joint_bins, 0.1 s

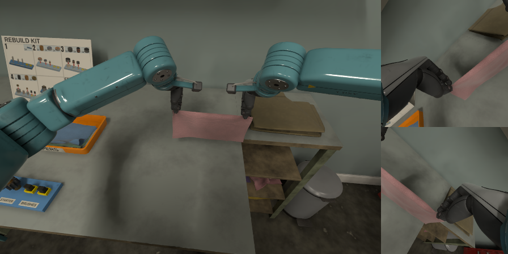R joints 109 28 -104 95 -118 67 -104, 596 -103 189, 1 0 -100, 100 0 1, 0, tips 15 34 125, 20 46 124, 5 45 125. L joints 81 26 -66 95 42 -89 59, 596 106 189, 1 1 -100, -100 -1 -1, 0, tips 15 -34 124, 21 -46 124, 4 -45 124. Torso joints 282. Base. Head 7 45. Camera 159 10 540, 71 9 -70, 12 -99 0

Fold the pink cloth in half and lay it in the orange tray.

129 132 128 140 126 132 135 0 128 128 128 128 128 128 128 128 128 126 131 129 139 128 122 134 0 128 128 128 128 128 128 128 128 128 128 128 128 128 128 128
